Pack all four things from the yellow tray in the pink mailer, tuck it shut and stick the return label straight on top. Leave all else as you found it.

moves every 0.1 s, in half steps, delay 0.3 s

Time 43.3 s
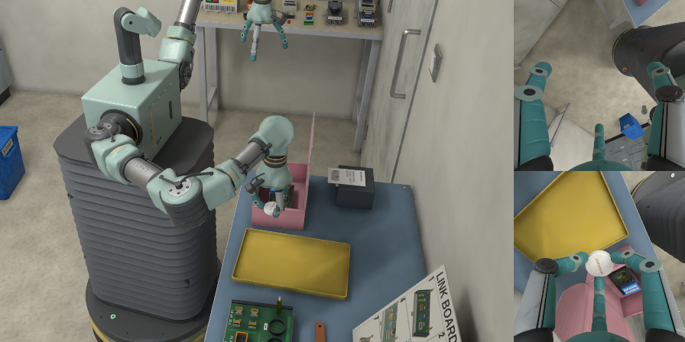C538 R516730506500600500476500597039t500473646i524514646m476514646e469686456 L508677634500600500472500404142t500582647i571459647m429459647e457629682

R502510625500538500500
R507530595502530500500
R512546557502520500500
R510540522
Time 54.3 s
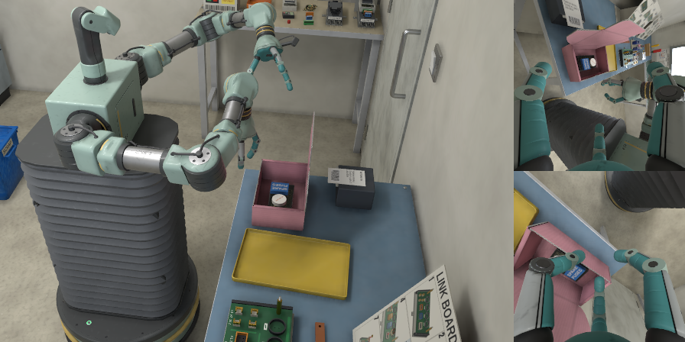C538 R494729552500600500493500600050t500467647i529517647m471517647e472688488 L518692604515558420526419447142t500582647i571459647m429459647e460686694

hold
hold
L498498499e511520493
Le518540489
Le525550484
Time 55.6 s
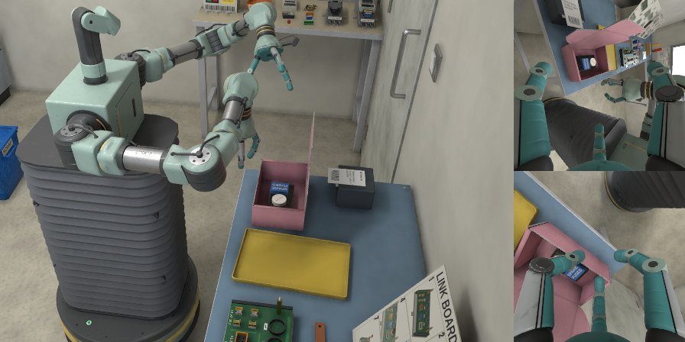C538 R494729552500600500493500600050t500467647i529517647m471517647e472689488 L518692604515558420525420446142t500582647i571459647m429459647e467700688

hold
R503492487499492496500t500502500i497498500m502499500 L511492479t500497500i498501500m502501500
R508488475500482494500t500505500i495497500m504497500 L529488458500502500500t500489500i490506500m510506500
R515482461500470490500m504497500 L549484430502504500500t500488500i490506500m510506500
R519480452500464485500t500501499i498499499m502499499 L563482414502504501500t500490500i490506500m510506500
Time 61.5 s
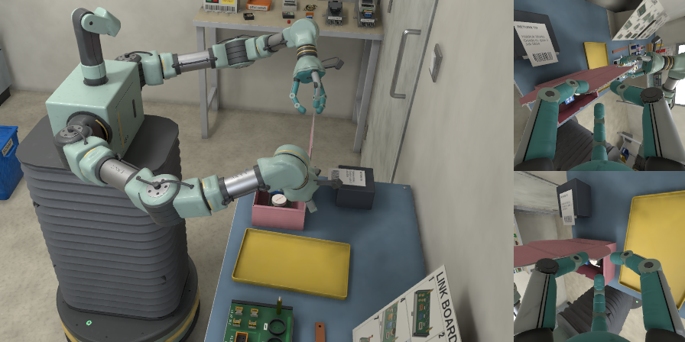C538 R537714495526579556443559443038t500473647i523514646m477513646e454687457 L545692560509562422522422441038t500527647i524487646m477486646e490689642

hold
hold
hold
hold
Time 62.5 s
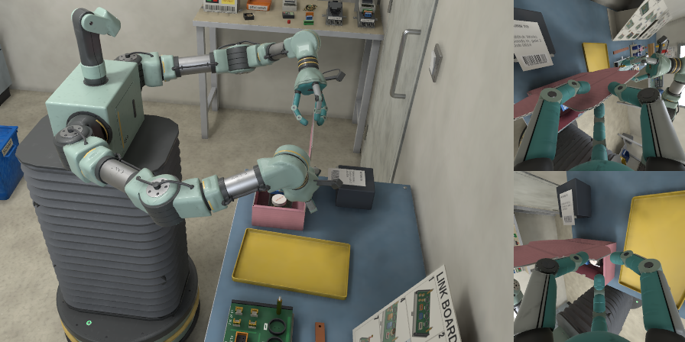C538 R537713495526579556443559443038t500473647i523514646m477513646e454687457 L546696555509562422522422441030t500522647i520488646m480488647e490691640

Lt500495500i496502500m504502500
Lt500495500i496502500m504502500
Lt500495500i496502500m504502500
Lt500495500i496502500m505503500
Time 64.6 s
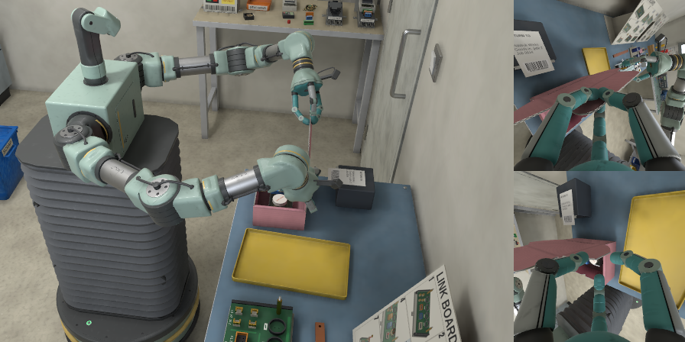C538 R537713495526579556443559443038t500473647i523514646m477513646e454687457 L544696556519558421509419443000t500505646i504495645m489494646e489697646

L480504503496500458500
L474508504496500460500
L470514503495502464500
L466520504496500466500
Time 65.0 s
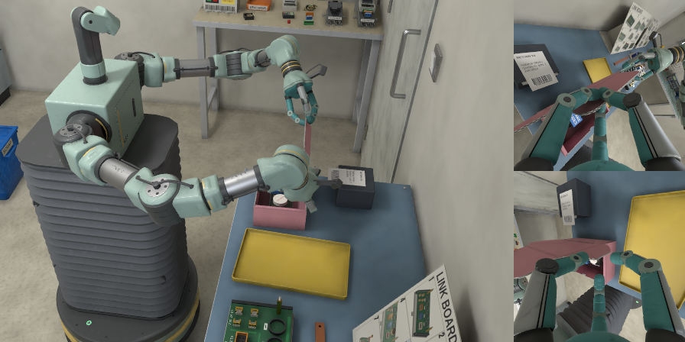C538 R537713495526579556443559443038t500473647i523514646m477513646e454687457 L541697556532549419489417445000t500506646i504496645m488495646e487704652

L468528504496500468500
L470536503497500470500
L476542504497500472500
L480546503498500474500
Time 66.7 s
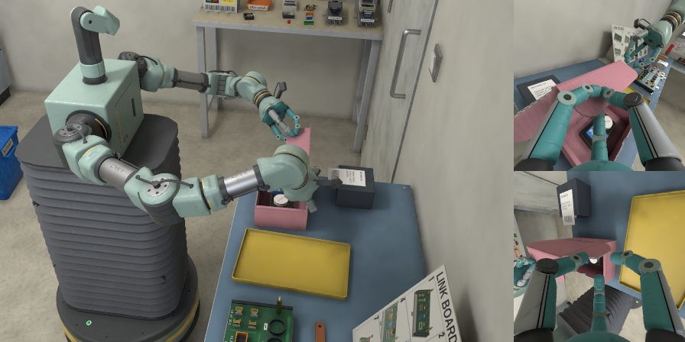C538 R537713495526579556443559443038t500473647i523514646m477513646e454687457 L532710557551520416446431451001t500507647i508500645m491494646e476730664

L503480497504500534500t500502499i503496500m496499500
L504476499504500534500t500508499i506493501m493496500
L504474501504500532500t500515499i516486501m486492500
L505474503505500530500t500514499i518484501m489494500
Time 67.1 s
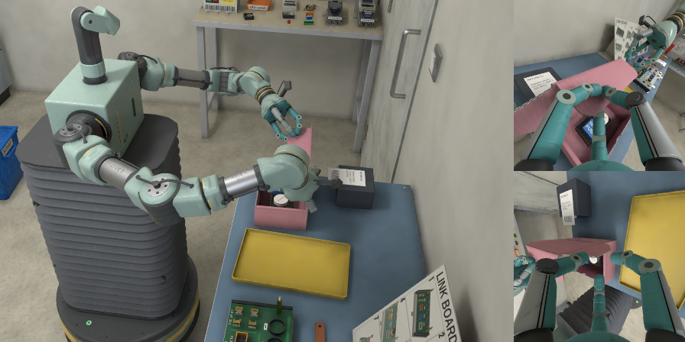C538 R537714495526579556443559443038t500473647i523514646m477513646e454687457 L533710557547530417458425449006t500511648i510501645m489493646e480723663

L505474505503500528500t500510500i517484501m493496500
L506474507503500528500t500504500i511487500
L502470516503500528500i505489500
L497464530503500528500i500492500
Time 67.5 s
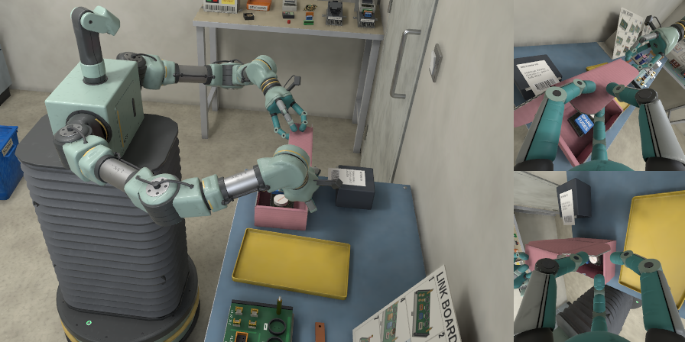C538 R537713495526579556443559443038t500473647i523514646m477513646e454687457 L534706557540541418473420447035t500525646i525491645m478487646e483715660

L495462553506498532500t500498499i502495500m502501499
L499466572509494535500t500492497i491506498m510506496
L506478589514490538500t500486495i483513495m517510492
L515492595518486539500t500485494i480515493m518511491
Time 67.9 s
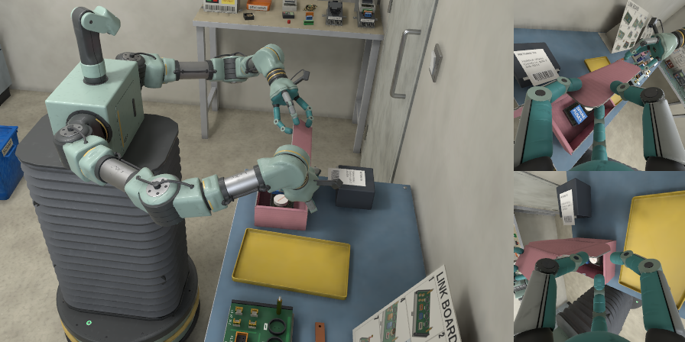C538 R537714495526579556443559443038t500473647i523514646m477513646e454687457 L534701560532549419487417445045t500527646i532479646m477486646e484707661

L522504596520484540500t500507503i503500503m492496504
L525512593520484540500i507497504m487492506
L533528576520484538500i507496505m485491507
L546552550519486534500
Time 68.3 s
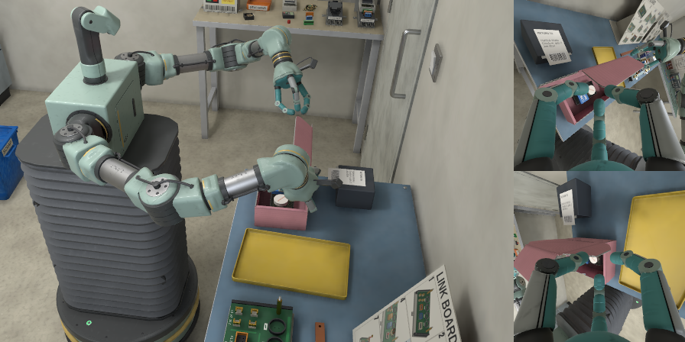C538 R537713495526579556443559443038t500473647i523514646m477513646e454687457 L536699576524562426510422438011t500513641i516490641m493496639e482697666

L552568520516488531500
L550572496512490524500
L537554485508492515500
L519530487505496505500
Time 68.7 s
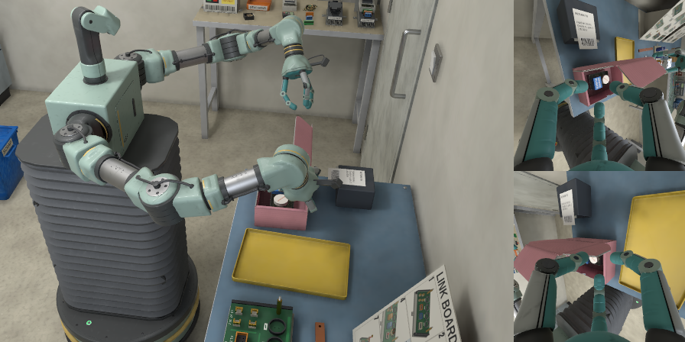C538 R537713495526579556443559443038t500473647i523514646m477513646e454687457 L543706588514575436533435431037t500527647i524486646m477487647e484692663

hold
hold
hold
hold
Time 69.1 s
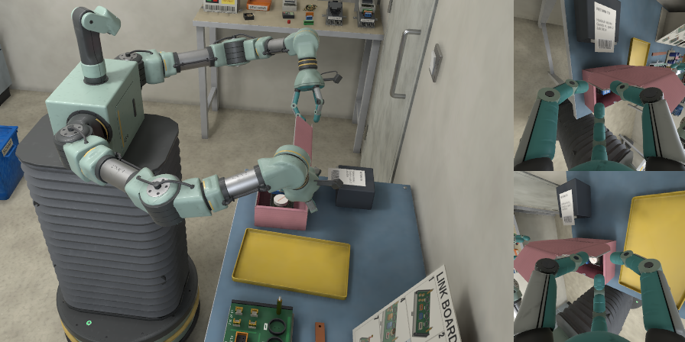C538 R537714495526579556443559443038t500473647i523514646m477513646e454687457 L549715587510579440541442430038t500527647i524486646m477487647e486692657

R505508511500496498500 L497512486499500496500
R512520522500492498500 L496526474499500494500
R516530529500492498500 L498538466499500494500
R514534530500494498500 L501536469
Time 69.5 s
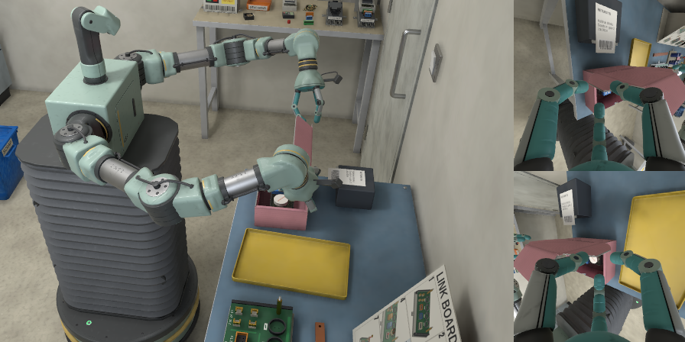C538 R537713495526579556443559443038t500473647i523514646m477513646e454687457 L549715587510579440541442430038t500527647i524486646m477487647e486693657

R511532526 L501524479
R506526523
R502516516
hold
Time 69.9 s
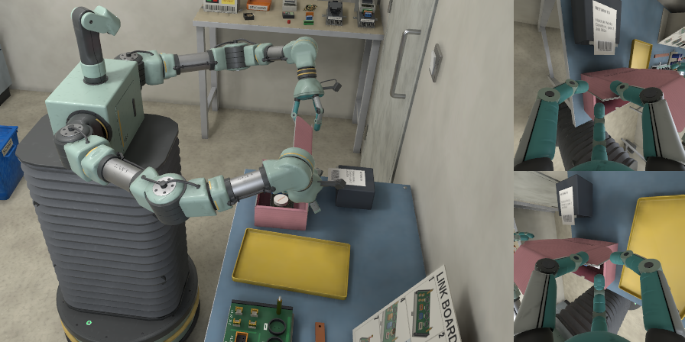C538 R540719500525579557447560440038t500473647i523514646m477513646e457690460 L549721581513579440539440430038t500527647i524486646m477487647e487698655

hold
hold
Rt500505499i497498500m503499500 Lt500495500i497502500m504502500
Ri496498500m503498500 Lt500494500i496502500m504503500
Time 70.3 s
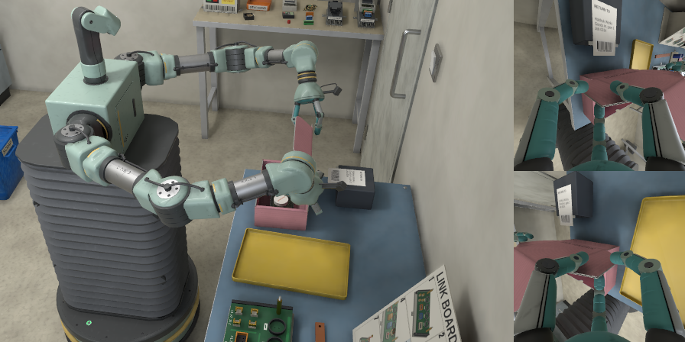C538 R541722502525579557447560440038t500473647i523514646m477513646e458692461 L549722580513579440539440430038t500527647i524486646m477487647e487698655

Rt500505500i496498500m503498500 Lt500494500m505503500
Rt500504500i496498500m503498500 Lt500494500i496502500m505503500
Rt500504500i496498500m503498500 Lt500494500i496502500m505503500
Rt500505500i496498500m504498500 Lt500494500i496502500m505503500
Rt500504500i496497500 Lt500494500i496502500m505503500
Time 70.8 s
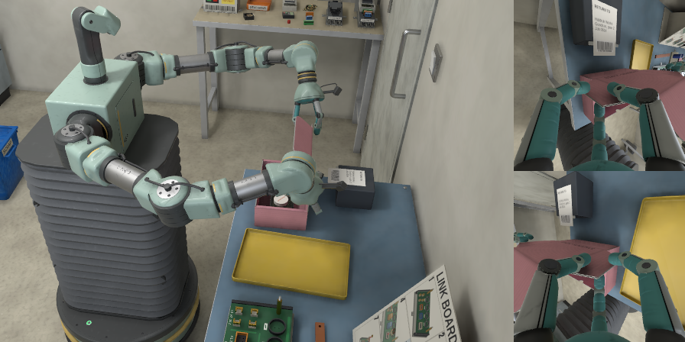C538 R541722502525579557447560440030t500478646i520512646m479512646e458692461 L550722580513579440539440430028t500521647i520488646m481489647e487698655

Rt500504500i496497500m504498500 Lt500494500i496502500m505503500
Rt500504500i496497500m504498500 Lt500494500i496502501m505503500
Rt500504500i496498500 Lt500494499i496503500m505503499
Rt500504500i496498500m504498500 Lt500494500i496503500m505503500
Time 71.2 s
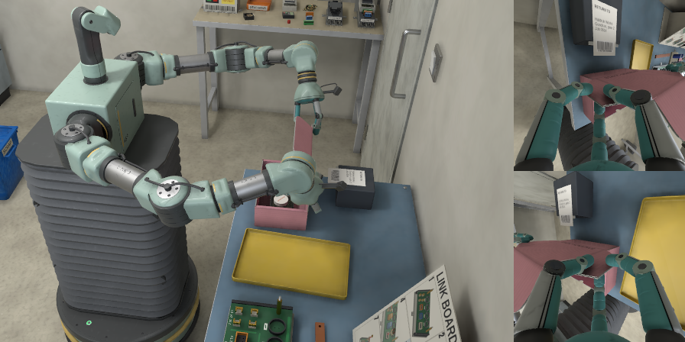C538 R541722502525579557447560440020t500483646i515509646m483510646e458692461 L550722580513579440539440430016t500514647i516491646m487492647e487698655

Rt500504500i496498500m504498500 Lt500494499i495503499m501500499
Rt500504500i496497500m504498500 Li495503500
Rt500504500i496497500m504498500 Li495503500
Rt500505500i495497500m502499500 Lt500497499i496502500
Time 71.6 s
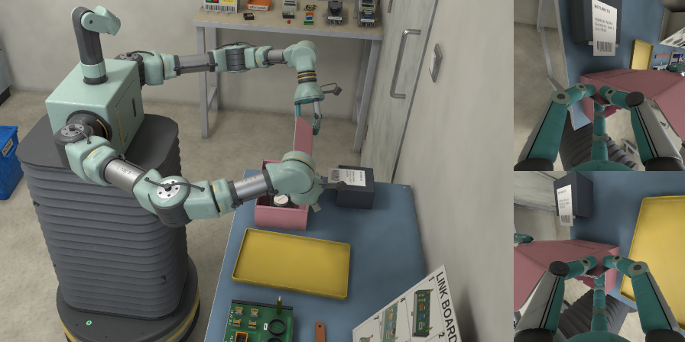C538 R541722502525579557447560440011t500488646i511507647m487508646e458691461 L549722580513579440539440430006t500509648i512493647m490494648e487698655

Rt500505500i495498500m499500500 Li495503499
Rt500502499i497499499m503498499 Lt500495497i496503497m506503497
Rt500504497i494497495m507496496 Lt500492495i492505494m510506495
Rt500507495i490494493m512493494 Lt500489494i489507492m513508493
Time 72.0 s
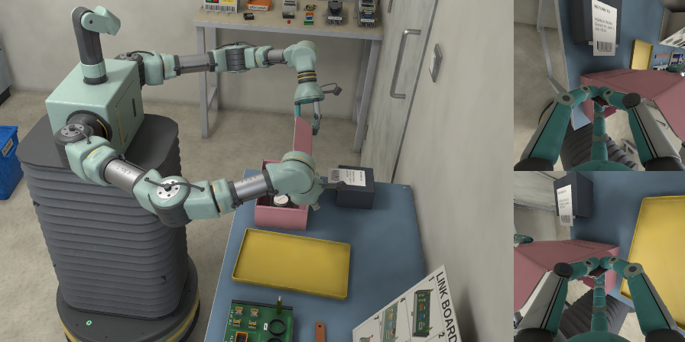C538 R541722502525579557447560440004t500492647i507504647m489506647e458691461 L550722580513579440539440430003t500507648i508495647m488493647e487698655

Rt500508495i489494492m512493493 Lm512507493
R494496501500502500500 L496498501500498500500t500493497i493504496m508505496
R488498501503514505500 L488498503497486505500
R478498501506528509500 L480498503494474510500
R472498503511538512500 L472500503491464515500e491530523
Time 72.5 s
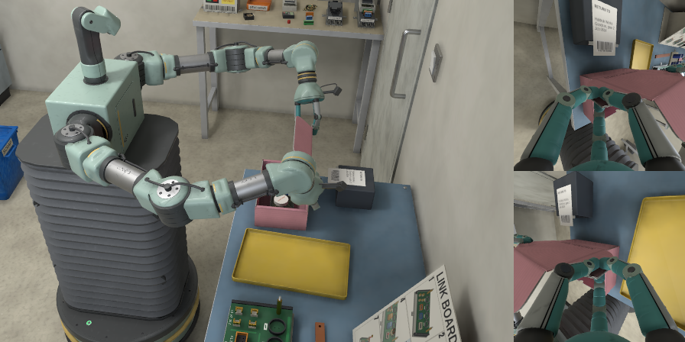C538 R541722502525579557447560440001t500493646i506503646m490506646e458692461 L549722580513579440540440430001t500506647i506496646m490494647e487698655

R468498506512540514500i490495494 L469500501489462515500t500492496i492505495m509505495e489536523
R469500510514540513500 L471500499489460515500
R472500513514538513500 L470500495489462515500m508506495
R473500515516538513500 L469502491489462515500m508507495
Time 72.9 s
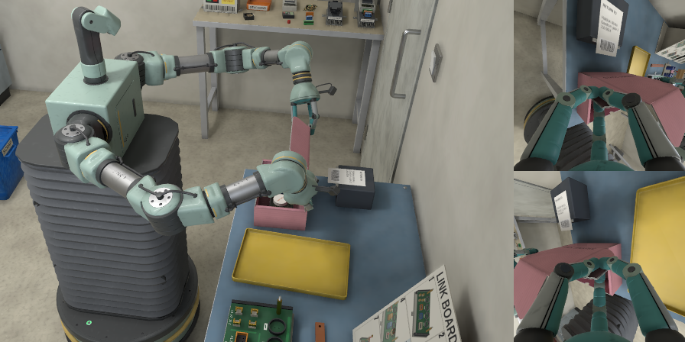C538 R538722502531577555433559455001t500493646i507503646m491506646e452695455 L546722581518577439556441442001t500506647i507496646m490493647e485702660

R474500519516538513500m509492494 L470502487487462516500t500491495i490505494m509508494
R473502523516538513500i488497493 L469502485487462516500t500490495i489506493
R473502525516538513500m507491495 L470502481487462516500
R476502529516538513500 L472502478487462516500t500491495
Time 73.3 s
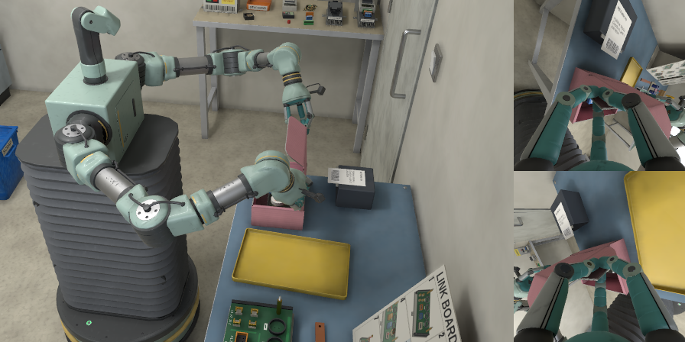C538 R533723504538575553420556478001t500493646i507502646m493507645e447698449 L542723580526575440573444461000t500505647i508497646m492493646e483707664

R481502530517538512500 L473504476485462514500
R483504529517538512500 L475504475485462514500
R484504529517538512500i489495494 L477506475485462514500
R485506531517538510500 L481506474485462514500
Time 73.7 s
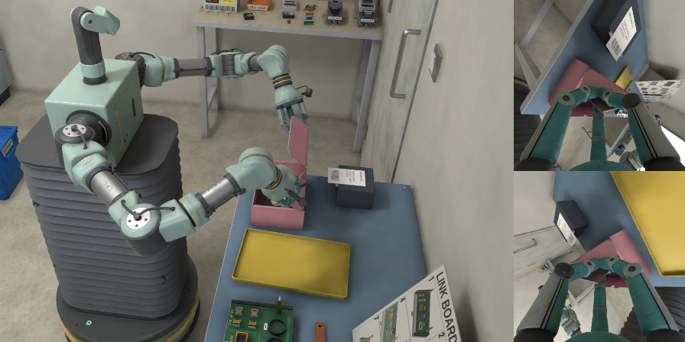C538 R529723507545574550414551503000t500493646i507502645m492506646e443700446 L537723578534574441585449485000t500505647i507496646m491493646e482710665

R487506530517538512500m509492494 L483506473483464515500
R489506530519538512500m511493493 L485506473483464515500
R491506529519536512500m511493493 L485508473483464515500m512508493
R489510530520530505500 L483510473482468511500
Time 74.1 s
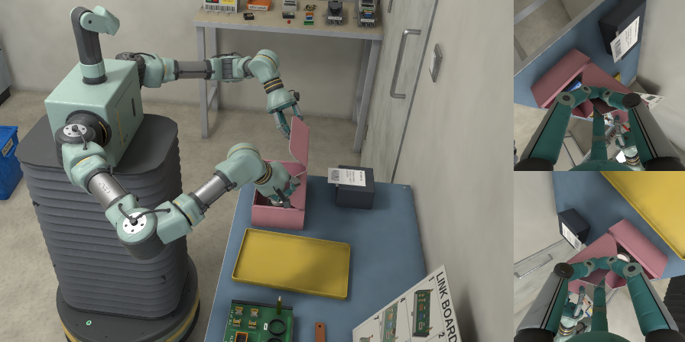C538 R527723512553571546415544529001t500492646i507501645m490506647e442703445 L534723574542571443589456510001t500505647i507496646m490493647e482714663

R484516527518524500500 L478516479483476504500
R476528518516510488500 L472528486484490492500
R466538513511498477500 L464538495484504479500i490506494
R467540506501486471500 L466540502493514471500
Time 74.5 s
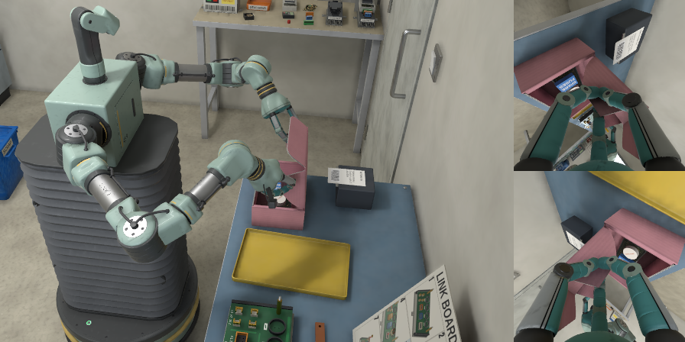C538 R525725515559568543422536550003t500492646i506501645m488507647e441706445 L531725571549568445587464533002t500505647i507496646m488492648e482718661

R473534500492480469500 L475534506502522468500
R484528496486476468500 L484528510510524467500
R488524493483476471500 L488524509513524468500
R493518496487482481500 L493518506509518477500
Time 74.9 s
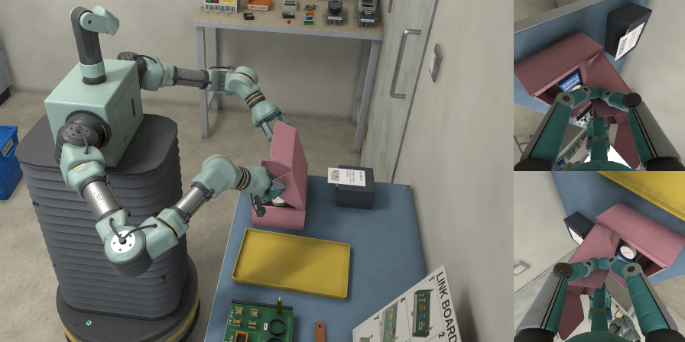C538 R520730516568557547427547549003t500492646i506502645m487508648e432714441 L526730571556556440582453532003t500505646i506496646m487492648e476728667

hold
hold
hold
R499504502i491496495
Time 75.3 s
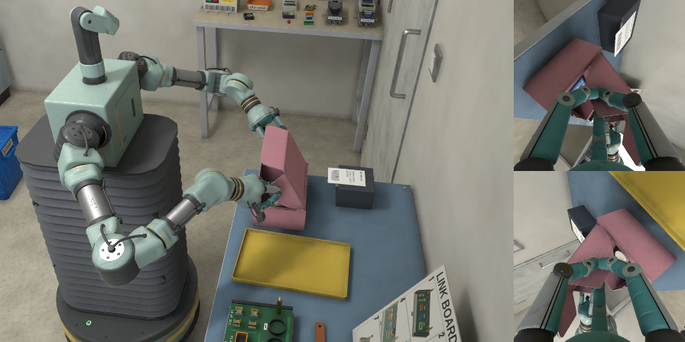C538 R519732515570551550430561537003t500492646i506502645m487507648e427716438 L525732573558551436577439521003t500505646i506496646m487492648e472731671

R497506503t500494501i504504501m502499498
Rt500473503i528518504m478513501
R496506501t500454502i542526502m462522499
R496502499t500454500i540524501m462523499
Ri527516498m475515498
R494500500
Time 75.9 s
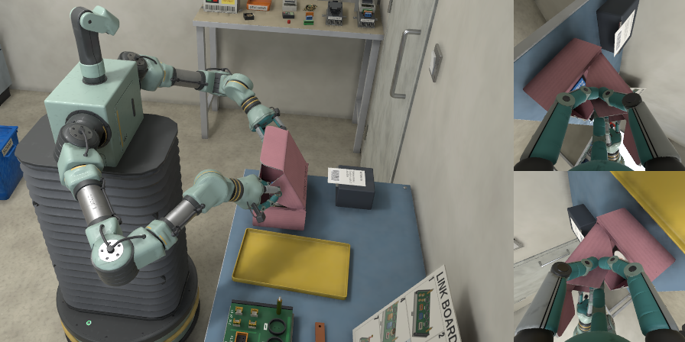C538 R518733515570551550429561536028t500477648i517510648m479512648e427716438 L525732573558551436576439521003t500505646i506496646m487492648e472732671

R491502498t500496499
R475506492i503501499
R457506478
R447486451497500503500
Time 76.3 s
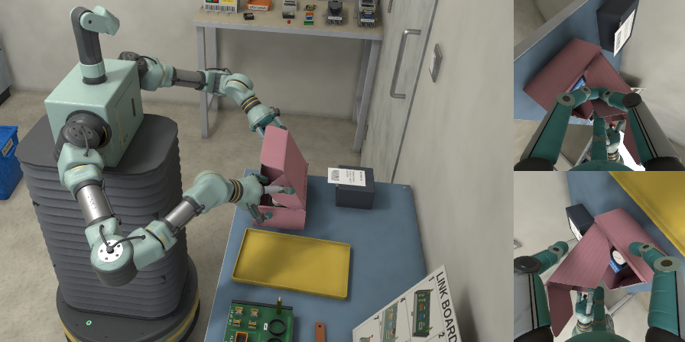C538 R518734515569551550429561536104t500440647i551530647m448530647e426717438 L525732573558550436576439521003t500505646i506496646m487492648e472732671

R449458428494500508500
R467434434488498519500
R485426456483496529500
R501422479476496537500
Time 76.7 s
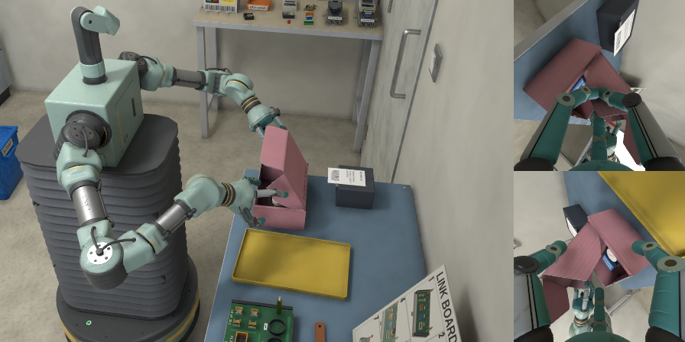C538 R511734509569553550429560536106t500439647i553530647m447531647e417713433 L525732572558550436576439521003t500505646i506496646m487492648e472732671

R508424490474496537500
R510426498474496537500
R511430501474496537500
R513434511475496539500
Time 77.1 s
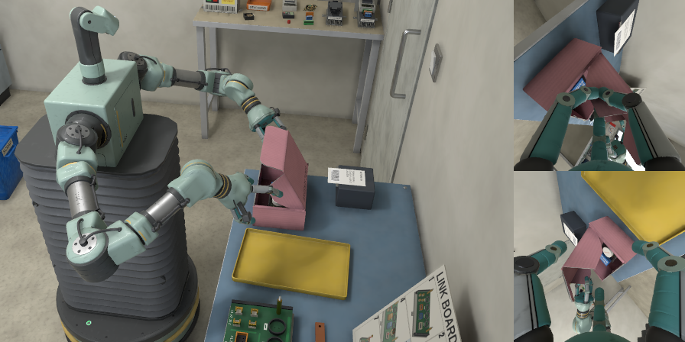C538 R508722501558569544418550528106t500439647i553530647m447531647e424701435 L525732572558551436576439521003t500505647i506496646m487492648e472732671

R517436520475496539500
R521442534475496539500
R525448549474496537500
R530456569474496537500
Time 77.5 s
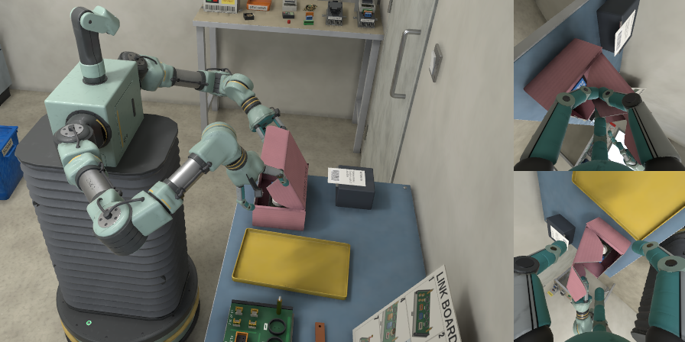C538 R510710501538586534408533519106t500439647i553530647m447531647e439686444 L525733572558551436577439521003t500505646i506496646m486494648e472732671

R536462588474496537500
R540470603474496537500
R541478615476496535500
R535494623477496532500
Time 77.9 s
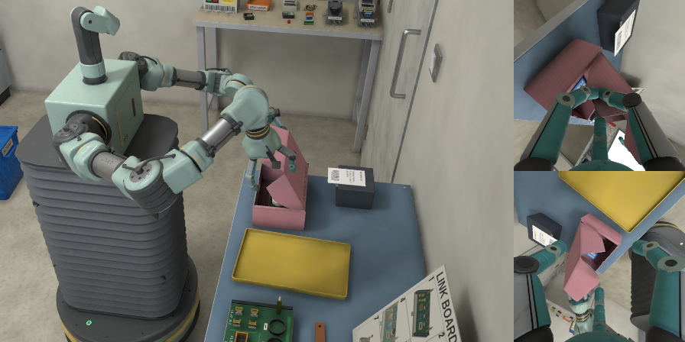C538 R514702510515597521402513513106t500439647i553530647m447531647e454669463 L525733572558551436577439521003t500505646i506496646m486494648e472731671

R527508623480498528500
R514522608486498520500
R505526585491500513500
R498520548
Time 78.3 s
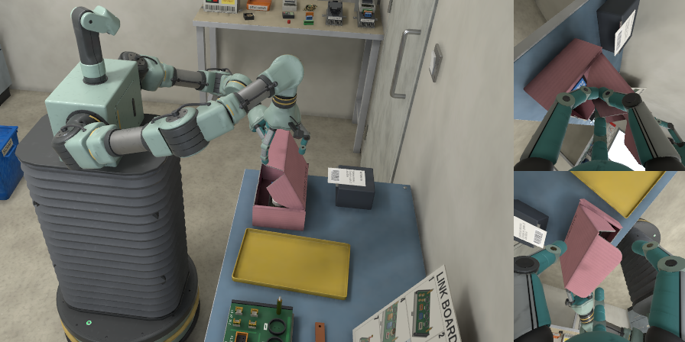C538 R521699530492599507401492510106t500439647i553530647m447531647e467659498 L525733572558551436577439521003t500505646i506496646m486494648e472731671

R497510519
hold
hold
hold
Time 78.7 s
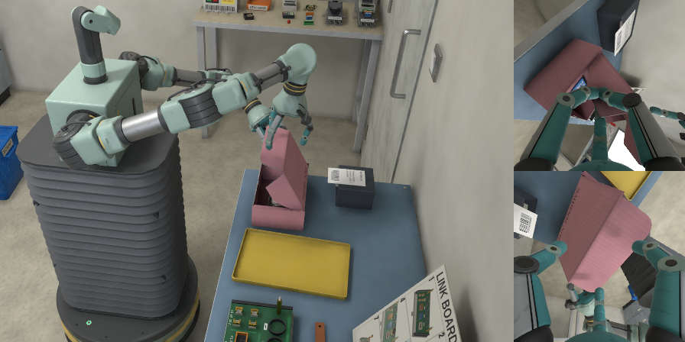C538 R523703544484599501402484511106t500439647i553530647m447531647e470660512 L525733573558551436577439521003t500505646i506496646m486494648e472731671

hold
hold
R495500495
hold
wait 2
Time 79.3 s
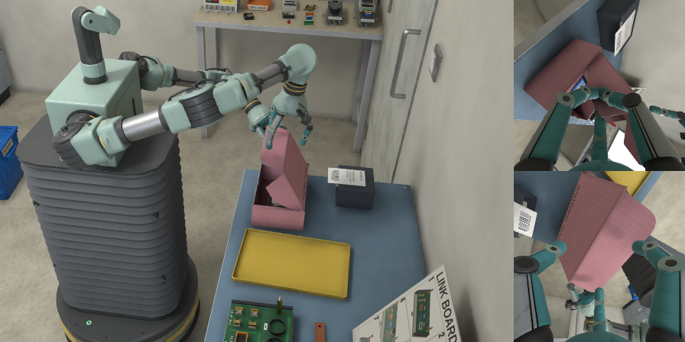C538 R523703544484599501402484511106t500439647i553530647m447531647e470661512 L525733573558551436577439521003t500505646i506496646m486494648e472731671

hold
R488518495500502500500
R480536493500504502500
R476552494501502506500
R479556497502502510500
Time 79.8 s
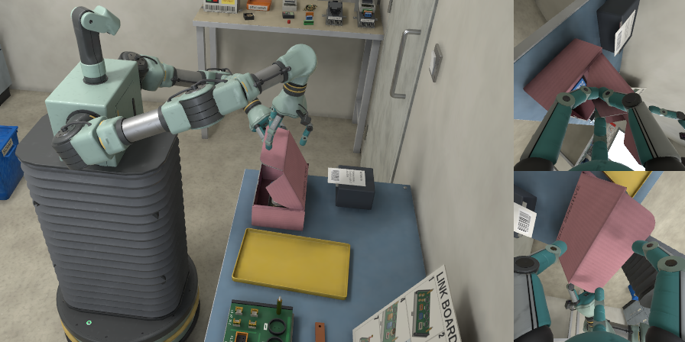C538 R523704544485599501402485511106t500439647i553530647m447531647e470661511 L525733573558551436577439521003t500505646i506496646m486494648e472731671

R487558499503500512500
R494556500501500512500m501500500
R498538499500500508500
R498518499501500504500
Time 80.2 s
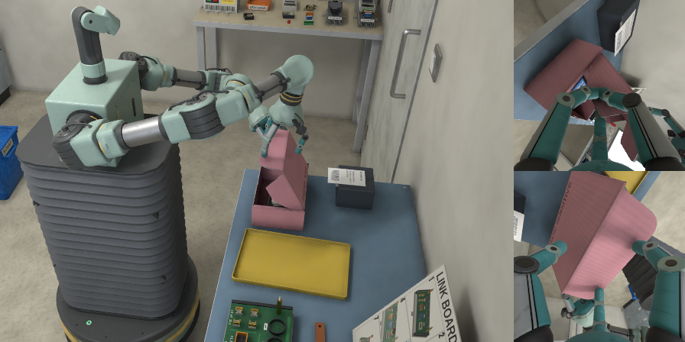C538 R519713543481598502403481512106t500439647i553530647m447530647e472667505 L525733572558551436577439521003t500505646i506496646m486494648e472731671

Ri499500500
hold
hold
L498502499t500494496i493505495m514506492
